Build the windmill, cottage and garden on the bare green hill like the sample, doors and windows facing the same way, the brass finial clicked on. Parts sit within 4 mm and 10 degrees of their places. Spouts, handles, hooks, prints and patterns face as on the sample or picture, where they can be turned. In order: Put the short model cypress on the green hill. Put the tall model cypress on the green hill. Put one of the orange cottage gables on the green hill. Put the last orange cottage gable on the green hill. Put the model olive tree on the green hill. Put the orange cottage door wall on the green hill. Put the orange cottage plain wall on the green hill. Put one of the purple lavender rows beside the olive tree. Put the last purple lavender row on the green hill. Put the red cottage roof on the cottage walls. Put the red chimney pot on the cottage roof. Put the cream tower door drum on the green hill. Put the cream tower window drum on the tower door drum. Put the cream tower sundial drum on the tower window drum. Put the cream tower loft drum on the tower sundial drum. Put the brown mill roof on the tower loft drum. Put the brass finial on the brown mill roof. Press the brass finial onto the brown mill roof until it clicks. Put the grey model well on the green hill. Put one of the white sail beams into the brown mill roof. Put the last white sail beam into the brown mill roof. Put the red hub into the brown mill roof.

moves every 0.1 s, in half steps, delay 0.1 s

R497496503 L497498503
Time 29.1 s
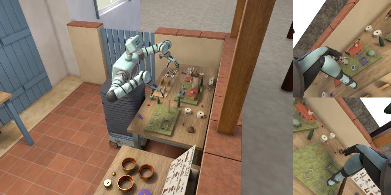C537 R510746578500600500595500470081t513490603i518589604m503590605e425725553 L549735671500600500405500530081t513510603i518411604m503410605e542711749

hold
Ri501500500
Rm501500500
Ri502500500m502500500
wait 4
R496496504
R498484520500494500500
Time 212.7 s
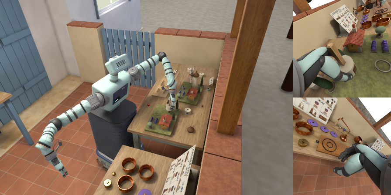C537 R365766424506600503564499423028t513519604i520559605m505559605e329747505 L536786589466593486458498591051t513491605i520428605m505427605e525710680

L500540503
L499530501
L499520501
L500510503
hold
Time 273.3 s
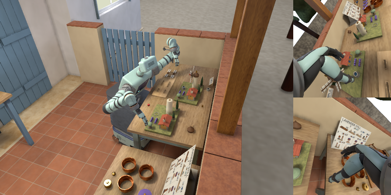C537 R484755518511598516555508417074t512496605i520583606m506582605e412756556 L557733685500600501459499591062t512498605i520423605m505423606e566737758

R556490545496504496500e522482496
R549492544496506496500e521480497
R541494542497506495500e516478501
R532494539497506495500e511480502
R526496537498508496500e510484501
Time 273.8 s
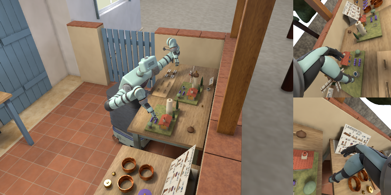C537 R498754529514598511551503414074t512496605i520583606m506582605e417749556 L557733685500600501459499591062t512498605i520423605m505423606e566737758

R522500533500508494500e506484502
R517500532500506494500e502484504
R512502529500506494500e503488503
R509502526501506496500e503490503
R507504525501504496500e500492503
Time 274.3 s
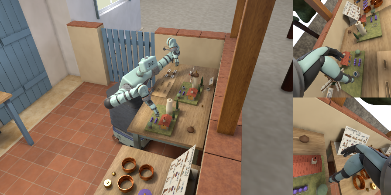C537 R504755537519598509545500411074t512496605i520583606m506582605e417744557 L557733685500600501460499591062t512498605i520423605m505423606e566737758

R505504521501504496500e500494503
R504502517503504497500e501494501
R501502514503504497500e501494501
R499502513
R498500511501502499500
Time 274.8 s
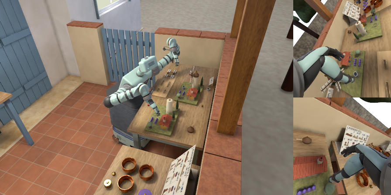C537 R506756542523597510541500409074t512496605i520583606m506582605e416742558 L557733685500600501460499591062t512498605i520423605m505423606e566737758

R499500507
R500500506501500499500
R500498503
hold
hold
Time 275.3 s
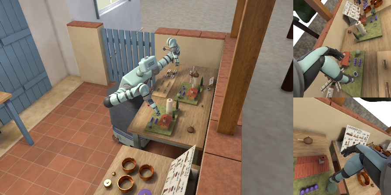C537 R506757543524597511541500409074t512496605i520583606m506582605e416742558 L557733685500600501460499591062t512498605i520423605m505423606e566737758

R501498501
R520506499
R541514496
R565522493e557492487
R582530492e576496484
R590532492e586502485
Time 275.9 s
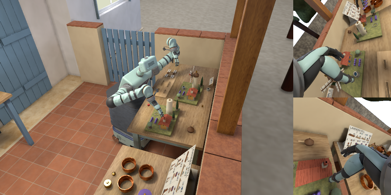C537 R515761542523597511541501409074t512496605i520583606m506582605e423741556 L557733685500600501459499591062t512498605i520423605m505423606e566737758

R592536493
R592536493
R592538490
R592538490
R592540493
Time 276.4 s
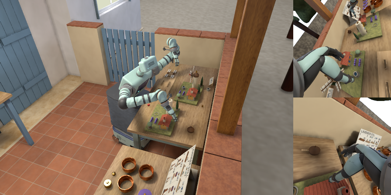C537 R541771539523597511541501409074t512496605i520583606m506582605e447743554 L557733685500600501459499591062t512498605i520423605m505423606e566737758

R589542493
R586544494
R579550495
R566554498
R545548500
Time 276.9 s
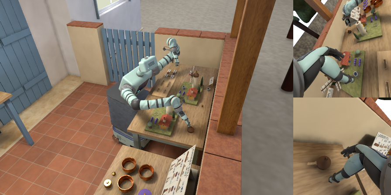C537 R565785536523597511541501409074t512496605i520583606m506582605e470750557 L557733685500600501459499591062t512498605i520423605m505423606e566737758

R524536503
R509518502
hold
hold
hold
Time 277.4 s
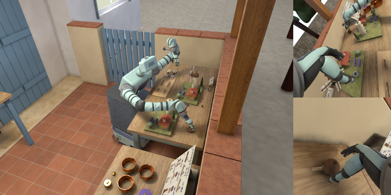C537 R573793536523597511541500409074t512496605i520583606m506582605e477755560 L557733685500600501460499591062t512498605i520423605m505423606e566737758

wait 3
R494498500
hold
R497496500
hold
hold
R502516504t500502500m500499500
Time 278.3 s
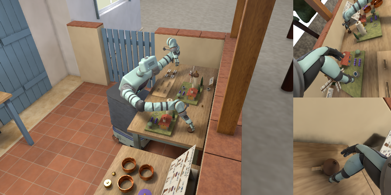C537 R572793536524597511541500409074t512496605i520583606m506582605e477755559 L557733685500600501460499591062t512498605i520423605m505423606e566737758

R507534507t500507501i500498500m500496500e516514506
R507534504t500502500i500497500m500497500
R504526504t500505500m500497500
R502520504t500499499i500500499m500498500
R502516504t501500500i500501500
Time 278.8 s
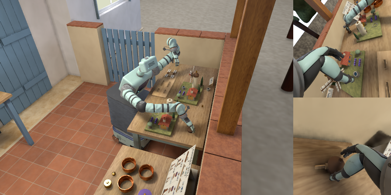C537 R574801537523597511540500409067t513500605i520580606m506579605e479758560 L557733685500600501460499591062t512498605i520423605m505423606e566738758

Rt500508500i500495500m500494500
Rt500501500i500497500m500499500
Rt500504500m500498500
Rt500510500i499495500m500494500
Rt500504500i500496500m500495500
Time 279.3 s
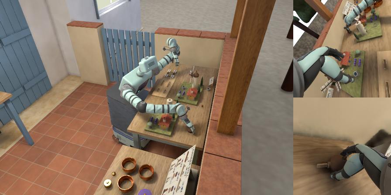C537 R575803537524597511541500409059t513505605i520577605m506575605e479759560 L557733685500600501460499591062t512498605i520423605m505423606e566737758

Rt500503500i500495500m500495500
Rt500497500i500496500m500501500
Ri500495500m500501500
Rt500499500i501500500m500499500
Rt500509500i500498500m500495500
Rt501518498i499495500m500491499
Rt501521497i499490499m500490498
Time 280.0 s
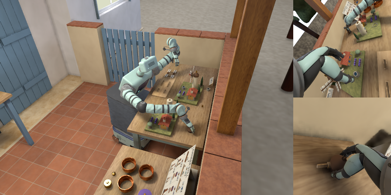C537 R575803537524597511541500409050t513508605i520571605m506571605e479759560 L557733685500600501460499591062t512498605i520423605m505423606e566737758

hold
R497486500t501520497i499487499m500487498
R497472500
R496462502m499488498
R496462502
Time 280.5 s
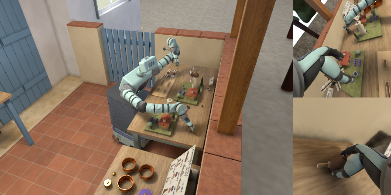C537 R575800537524597511541500409047t513510605i520570605m506569605e479758560 L557733685500600501460499591062t512498605i520423605m505423606e566737758

R499474501
hold
hold
hold
R500474500499494499500
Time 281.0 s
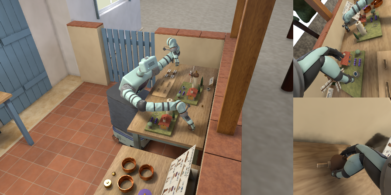C537 R575796537523597511541500409047t513510605i520570605m505569605e479756561 L557733685500600501459499591062t512498605i520423605m505423606e566738758

R504450501499486499500
R506434508500474500500
R508428515500462500500
R499426526500456500500
R487430536500454500500
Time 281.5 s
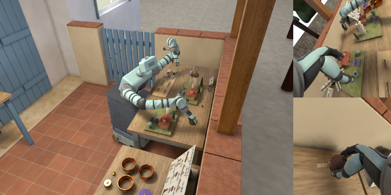C537 R577781540520597516561500421047t513510605i520570605m505569605e480753562 L557733685500600501460499591062t512498605i520423605m505423606e566737758

R477438544499452499500
R469444550499452499500
R462450552500452500500e478486491
R458454553500454503500
R454458555500454503500
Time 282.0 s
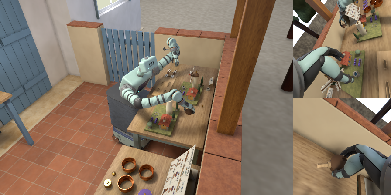C537 R570766553512597522590499456047t513510605i520570605m505569605e474748559 L557733685500600501460499591062t512498605i520423605m505423606e566737758

R452464557500452500500
R451468555501452501500t500521497
R448470555501454501500
R447474557501454501500
R445476556500452503500
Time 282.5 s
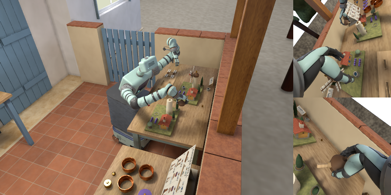C537 R556757568501597524600499500047t512510605i520569605m505569605e467747557 L557733685500600501460499591062t512498605i520423605m505423606e566737758

R445480556500452503500
R444486557501454501500
R444498554501456501500
R445508550500460503500
R455516538500476503500
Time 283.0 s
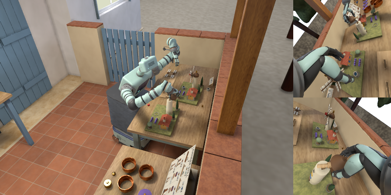C537 R541754584491597521591499542047t512510605i520569605m505569605e462748555 L557733685500600501460499591062t512498605i520423605m505423606e566737758

R470522524500490503500
R485514514
hold
hold
hold
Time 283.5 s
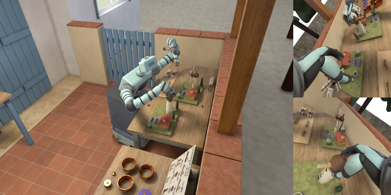C537 R536758588488597520587500550047t512510605i520569605m505569605e459750554 L557733685500600501460499591062t512498605i520423605m505423606e566737758

R497500500503502500500
R497504500503504500500
R497504500
R499504501
R499504501
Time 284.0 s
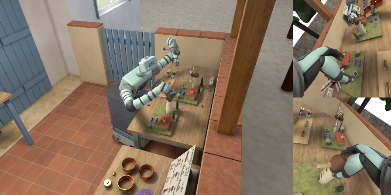C537 R536759588489597522588500548047t512510605i520569605m505569605e458750553 L557733685500600501460499591062t512498605i520423605m505423606e566737758

R499506501
R497506500
R497506500
R497506503
R497508503
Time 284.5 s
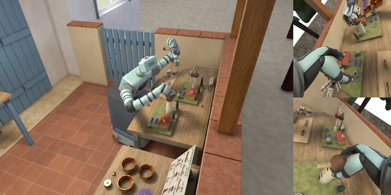C537 R536762588489597522588500548047t512510605i520569605m505569605e458752553 L557733685500600501460499591062t512498605i520423605m505423606e566737758

R497504500
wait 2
Rt502516498i499492499m500492498
Rt500505500i500497500m500497500
Rt500499500i500501500m500501500
Rt500499500i500501500m500501500
Rt500499500i500502500m500502500
Rt500498500i500502500m500502500
Rt500494500i500506500m500506500
hold
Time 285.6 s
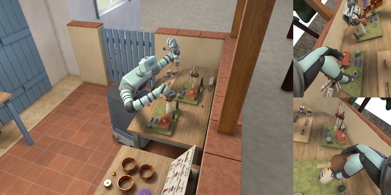C537 R536763588488597522588500548054t512507605i520572605m505572605e457752553 L557733685500600501460499591062t512498605i520423605m505423606e566737758

Rt501496500
Ri500501500
R499494501t501496500i500503500m500503500 Lt500498500i500502500m500503500
R500482497 Li500501500m500501500
R501466493499500499500 Lt501492500i499504500m500504499
R495446485496504499500 Lt500497500i500504500m500504500
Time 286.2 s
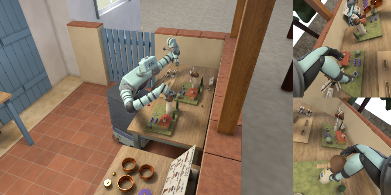C537 R536761588489597522588500548068t513499605i520579605m505579605e458752553 L557733685500600501460499591060t512497605i520424605m505425606e566737758

R483432477493510499500 Lt500498500i500502500m500502500
R453448463488518495500 Lt500491500i500505500m500506500
R422474452483524493500 Lt500496500m500504500
R406494449480526493500 Li500505500m500505500
R402508450481526494500 Lt500499500i500502500m500502500
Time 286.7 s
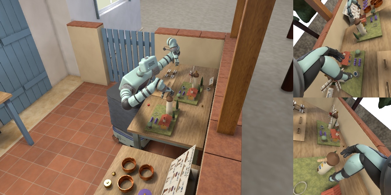C537 R527749579494599513593501536069t513498605i520580605m505580605e448745553 L557733685500600501460499591045t513488605i520430605m505431605e566737758

R404516452483524495500 Lt500491499i500504500m500505499
R407518454487518497500 Lt500497500i500504500m500505500
R408518456493510499500 Lt500496500i500505500m500505500
R414518458 Li500501500m500500501
R433514467 Lt500492498i500504499m500503499
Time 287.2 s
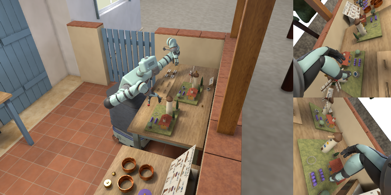C537 R501754566501600500598499518069t513498605i520580605m505580605e413743559 L557733685500600501460499591035t513484605i520436605m505437605e566737758

R453510477 Lt500498500i500502500m500502500
R477504490 Lt500491498i500506499m500506498
Lt500503500i500501500m500500501
R499498501 Lt500503500
Lt500505501m500498501
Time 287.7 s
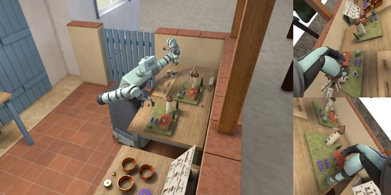C537 R490757560500600500598500518069t513498605i520580605m505580605e401741567 L557733685500600501459499591024t513477603i520441605m505441604e567737758

R499496501 Lm500499500
hold
hold
L497496500
hold
hold
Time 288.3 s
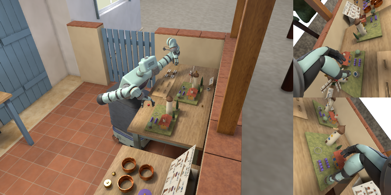C537 R490757560500600500598500518069t513498605i520580605m505580605e401741566 L556733685500600501459499591031t513482604i520440605m505439605e567737757

L499498501
hold
L500498500500498500500
L506498490500494506500
L517500469501488514500
L529508443501478523500
L541516421504466528500e525488439
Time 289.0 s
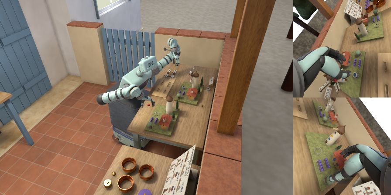C537 R490757560500600500598500518069t513498605i520580605m505580605e401741566 L558733681494600501455496589031t513482604i520440605m505439605e568737754

L548528404509454529500e521478425
L553540392514444526500e519474410
L557554388517436517500e511470403
Re507506493 L562564394519428506500e501468399
L567564407519424493500e491468399
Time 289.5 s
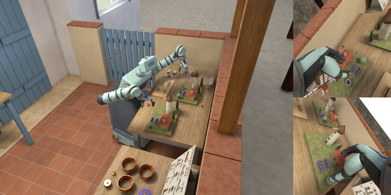C537 R490757560500600500598500518069t513498605i520580605m505580605e401741566 L571743654468595504424472559031t513482604i520440605m505439605e573730732

L571556426516426479500e482466403
L571540448512432468500e475468416
L566522468508442464500e472472429
L558508482504454466500e473478444
L545500492501466472500e479486457
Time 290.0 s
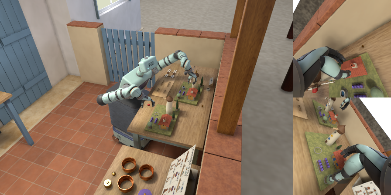C537 R490757560500600500598500518069t513498605i520580605m505580605e401741566 L591757635485599501401485495031t513482604i520440605m505439605e567720708

L527494497500480479500
L510494501499492489500
L502496504
hold
hold
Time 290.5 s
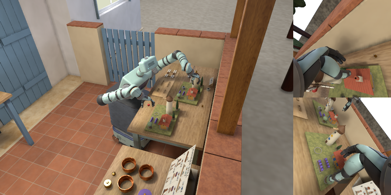C537 R490757560500600500598500518069t513498605i520580605m505580605e402742566 L598757633500600500402500478031t513482604i520440605m505439605e564718703

L509514487
L521534470
L533554457
L542566447
L545572444
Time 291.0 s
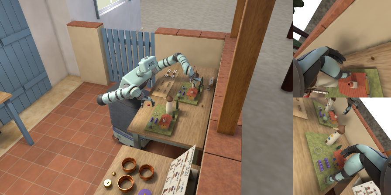C537 R490757560500600500598500518069t513498605i520580605m505580605e402742566 L603764626500600500402500478031t513482604i520440605m505439605e565723696

L541576445
L536580454
L528582463
L517568478
L507548493
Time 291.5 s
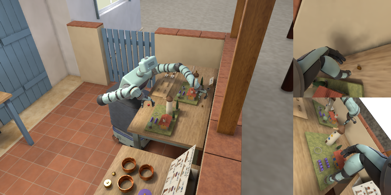C537 R490757560500600500598500518069t513498605i520580605m505580605e402742566 L613787612499600501402500478031t513482604i520440605m505439605e565741679

L501524501
hold
hold
L497496503
L497500503i500499500
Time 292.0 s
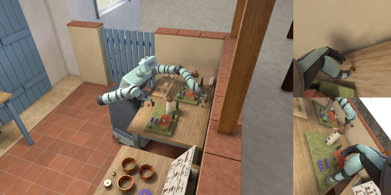C537 R490757560500600500598500518069t513498605i520580605m505580605e401741566 L615794610500600500402500478031t513482604i520440605m505439605e566745677

L497516503i500500501m500501500
L499532504t500497500i500502500m500503500
L499534504i500501500m500502500
L497530503t500491499i500503499m500504499
L497522503t500497500i500503500m500503500
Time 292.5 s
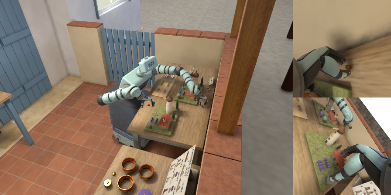C537 R490757560500600500598500518069t513498605i520580605m505580605e402742566 L614801610500600500402500478027t513480604i520440605m505441605e567748677

L499516504t500496499m500503499
L499508504t500501500i500500501m500501500
Lt500499500i500501500m500501500
Lt500493498i500503499m500504499
Lt500500501i500502499m500501500
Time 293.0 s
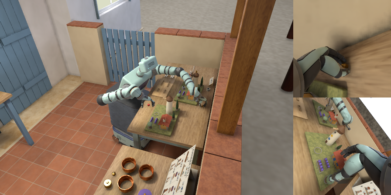C537 R490757560500600500598500518069t513498605i520580605m505580605e401741566 L614804610500600500402500478020t513476604i520443605m505444605e567750677

Lt500496499i500504499m500502499
Lt500500501i500503501m500503501
Lt500498501
Li500503501m500503501
Lt500497500i500505500m500505500
Lt500495500i500506500m500505500
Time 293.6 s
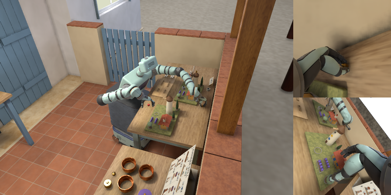C537 R490757560500600500598500518069t513498605i520580605m505580605e401742566 L614804610500600500402500478012t513472605i520448606m505449605e567750677

Lt500499500i500506500m500505500
Lt500495498i499503499m500502499
Lt501488495i499504497m500504497
Lt502481493i498506497m499506496
Lt501483494i499507497
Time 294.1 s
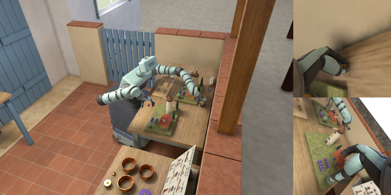C537 R490757560500600500598500518069t513498605i520580605m505580605e402742566 L614804610500600500402500478007t513471604i520452606m505452605e567750677

L497494503t501485495
L497484503t500487495i498509497
L499474504
L499464504
L499462504
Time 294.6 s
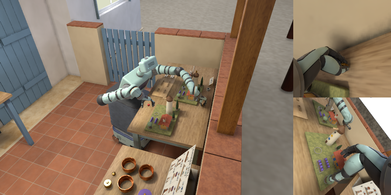C537 R490757560500600500598500518069t513498605i520580605m505580605e401742566 L614802610500600500402500478004t514468604i520451606m504452605e567749677

L499474504
hold
hold
hold
L492476500500504500500e491488492
